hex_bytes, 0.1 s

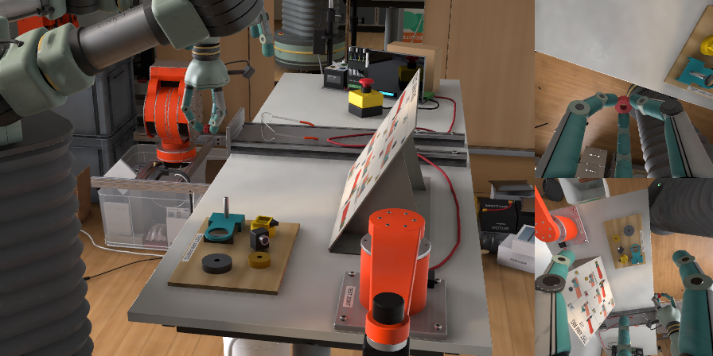R -53 299 1351, 0 100 0, -63 0 78, 142, tips 0 -82 147, 71 41 147, -71 41 147. L -132 553 1663, 0 100 0, 63 0 -78, 21, tips 0 18 146, 16 -9 147, -16 -9 146. Base. Camera 723, 0 38 93, 100 1 0

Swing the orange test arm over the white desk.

8267778367FF8027B90008008408007C77DA8008397DA8008047F8803800800800F4E8008008008008008008008008007FF7FF7FD
